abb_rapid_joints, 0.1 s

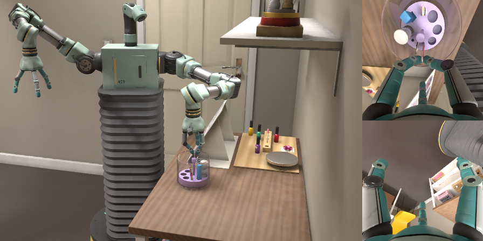R joints -8 129 12 118 -80 88 94, 354 -383 328, 0 0 -100, 0 100 0, 142, tips 0 -82 147, 71 41 147, -71 41 147. L joints 75 47 -74 93 -144 122 -69, 525 307 121, -1 6 -100, 32 -95 -6, 50, tips 0 9 146, 7 -5 147, -71 -41 146. Torso joints 374. Base. Camera 1986 242 730, -95 1 -31, 0 100 1
T_ROB_R: MoveAbsJ [-8.0,128.9,11.8,118.0,-80.2,87.9,94.1], vmax, fine, tool0;
T_ROB_R: g_MoveTo 142.1;
T_ROB_R: Set_thumb [0.0,-81.8,146.7];
T_ROB_R: Set_index [70.7,40.8,146.7];
T_ROB_R: Set_middle [-70.7,40.8,146.7];
T_ROB_L: MoveAbsJ [75.4,47.0,-74.1,92.7,-143.6,121.6,-69.5], vmax, fine, tool0;
T_ROB_L: g_MoveTo 50.0;
T_ROB_L: Set_thumb [0.0,8.5,146.5];
T_ROB_L: Set_index [6.7,-4.7,147.3];
T_ROB_L: Set_middle [-71.3,-41.2,146.2];
Set_torso [373.5];
Set_base [0.0,0.0,0.0];

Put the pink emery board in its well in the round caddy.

T_ROB_L: MoveAbsJ [75.0,47.0,-74.1,92.5,-143.7,121.2,-69.4], vmax, fine, tool0;
T_ROB_L: g_MoveTo 35.1;
T_ROB_L: Set_thumb [0.0,3.5,144.8];
T_ROB_L: Set_index [0.8,2.0,143.2];
T_ROB_L: Set_middle [-71.0,-41.0,146.3];
